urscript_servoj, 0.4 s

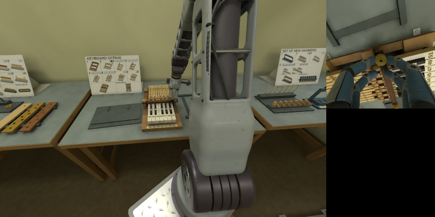R joints 32 27 112 6 41 -172, 734 -252 100, 4 5 -100, -72 70 1, 22, tips 19 -18 146, 18 20 147, -18 15 146, -18 -15 146. Torso joints 385. Base. Head -35 43. Camera 289 142 542, 60 -42 -68, -58 -82 0
servoj([0.5512, 0.4683, 1.9461, 0.1018, 0.7210, -2.9975])
rq_move(210)
set_thumb([0.019, -0.018, 0.146])
set_index([0.018, 0.020, 0.147])
set_middle([-0.018, 0.015, 0.146])
set_ring([-0.018, -0.015, 0.146])
set_torso([0.385])
set_base([0.000, 0.000, 0.0000])
set_head([-0.6140, 0.7424])

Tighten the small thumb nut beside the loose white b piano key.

servoj([0.5515, 0.4673, 1.9461, 0.0838, 0.6949, -2.5492])
rq_move(245)
set_thumb([0.019, -0.003, 0.140])
set_index([0.018, -0.004, 0.136])
set_middle([-0.018, -0.002, 0.138])
set_ring([-0.018, 0.001, 0.138])
set_base([0.000, 0.000, 0.0001])
